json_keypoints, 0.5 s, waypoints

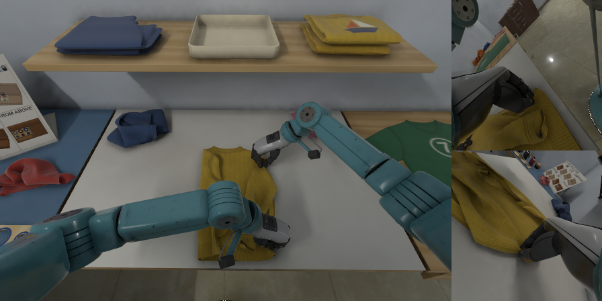R 549 -121 18, 1 0 -100, 7 100 0, 0, tips 15 38 125, 19 52 126, 5 50 125. L 303 -105 14, 0 -1 -100, -3 100 -1, 0, tips 16 -42 123, 21 -56 125, 4 -54 124. Base. Head 0 50. Camera 143 0 564, 65 0 -76, 0 -100 0
{"right": {"points": [547.9, -121.7, 137.7, 547.9, -131.4, 17.7, 549.3, -111.4, 17.8], "thumb": [15.0, 38.5, 125.4], "index": [18.7, 52.1, 125.7], "middle": [4.7, 49.8, 124.9]}, "left": {"points": [303.0, -104.6, 134.4, 302.6, -95.4, 14.3, 303.2, -115.4, 14.4], "thumb": [15.8, -42.5, 122.5], "index": [21.5, -55.9, 125.1], "middle": [4.3, -53.6, 124.0]}, "base": [0.0, 0.0, 0.000], "head": [-0.001, 0.867]}

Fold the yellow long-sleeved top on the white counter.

{"right": {"points": [548.3, -112.8, 155.0, 547.6, -127.1, 35.4, 549.1, -107.1, 34.7], "thumb": [17.6, 64.5, 114.8], "index": [19.2, 36.6, 118.7], "middle": [4.9, 43.0, 121.3]}, "left": {"points": [302.7, -101.1, 147.2, 302.6, -94.0, 27.0, 303.2, -114.0, 27.5], "thumb": [17.7, -56.8, 116.7], "index": [20.2, -43.7, 119.8], "middle": [4.9, -49.5, 121.9]}, "base": [0.1, 0.0, 0.000], "head": [-0.001, 0.864]}
